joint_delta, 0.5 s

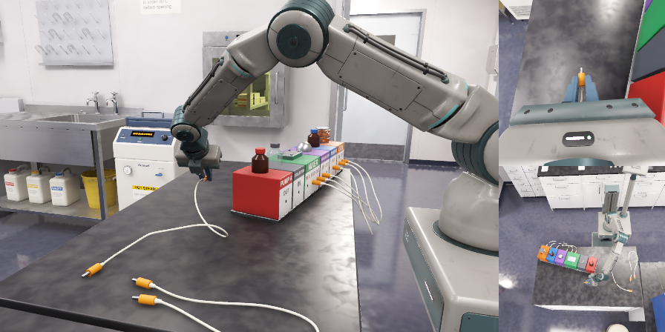R joints -10 56 -32 79 -22 40 94, 679 -244 933, 8 -66 -75, -100 -10 -2, 12. Torso joints 545. Base. Camera 319 667 1203, 24 -94 -24, -97 -25 1

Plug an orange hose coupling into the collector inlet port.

R526396568617461342356488 B500500500
